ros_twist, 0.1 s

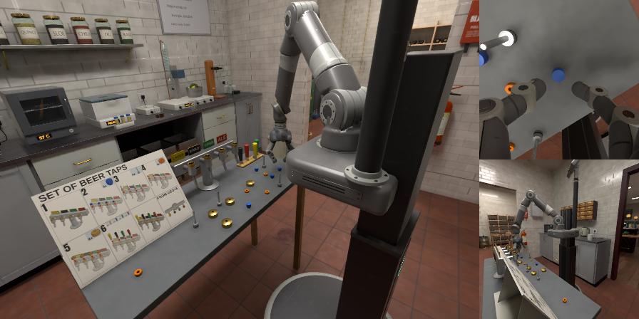R 469 -253 872, 0 0 -100, -64 -77 0, 33, tips 0 -29 176, 30 122 159, 0 27 178, -30 122 159. Base. Camera -190 668 1392, 66 -62 -42, -70 -71 -6

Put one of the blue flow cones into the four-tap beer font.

twist: {linear: {x: -0.001, y: 0.012, z: -0.093}, angular: {x: 0.00, y: 0.00, z: 0.00}}
gripper: {position: 0.032}
thumb: {thumb_x: 0.000, thumb_y: 0.000, thumb_z: 0.000}
index: {index_x: 0.000, index_y: 0.000, index_z: 0.000}
middle: {middle_x: 0.000, middle_y: 0.000, middle_z: 0.000}
ring: {ring_x: 0.000, ring_y: 0.000, ring_z: 0.000}
cmd_vel: {linear: {x: 0.000, y: 0.000}, angular: {z: 0.00}}
